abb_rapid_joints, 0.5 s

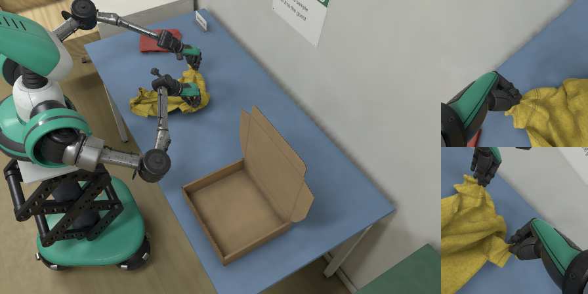R joints 71 33 -64 105 33 -80 56, 582 -57 85, 10 1 -99, 99 11 10, 0, tips 14 40 125, 23 53 126, 3 52 125, -12 47 122, -28 49 109. L joints 112 29 -117 76 67 -44 61, 702 133 82, 10 0 -100, -99 4 -10, 0, tips 13 -43 125, 23 -50 125, 3 -52 126, -13 -47 122, -27 -49 109. Torso joints 200. Base. Camera 133 -1047 1194, 31 52 -80, 86 -50 1
T_ROB_R: MoveAbsJ [71.1,33.5,-63.9,105.4,32.9,-80.0,55.9], vmax, fine, tool0;
T_ROB_R: g_MoveTo 0.0;
T_ROB_R: Set_thumb [14.4,40.4,124.7];
T_ROB_R: Set_index [22.5,52.6,126.3];
T_ROB_R: Set_middle [3.1,52.2,125.5];
T_ROB_R: Set_ring [-12.4,47.1,122.0];
T_ROB_R: Set_little [-27.7,49.3,109.4];
T_ROB_L: MoveAbsJ [112.3,29.5,-117.0,76.2,67.5,-44.0,60.7], vmax, fine, tool0;
T_ROB_L: g_MoveTo 0.0;
T_ROB_L: Set_thumb [12.9,-42.9,124.8];
T_ROB_L: Set_index [23.4,-49.5,125.2];
T_ROB_L: Set_middle [3.0,-52.5,126.0];
T_ROB_L: Set_ring [-12.6,-47.2,122.1];
T_ROB_L: Set_little [-27.4,-49.0,109.4];
Set_torso [200.0];
Set_base [0.0,0.0,0.0];

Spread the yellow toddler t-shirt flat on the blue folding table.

T_ROB_R: MoveAbsJ [74.1,38.4,-60.8,109.7,33.8,-82.1,56.9], vmax, fine, tool0;
T_ROB_R: Set_thumb [18.6,70.2,110.2];
T_ROB_R: Set_index [19.2,34.2,118.2];
T_ROB_R: Set_middle [4.4,43.5,120.8];
T_ROB_R: Set_ring [-12.4,47.0,122.0];
T_ROB_L: MoveAbsJ [119.0,37.0,-116.1,90.8,60.0,-49.4,69.5], vmax, fine, tool0;
T_ROB_L: Set_thumb [18.4,-72.7,111.0];
T_ROB_L: Set_index [19.7,-35.1,118.2];
T_ROB_L: Set_middle [4.7,-41.6,120.8];
T_ROB_L: Set_ring [-12.6,-48.0,122.0];
T_ROB_L: Set_little [-27.4,-49.4,109.4];
Set_base [0.0,0.1,0.0];
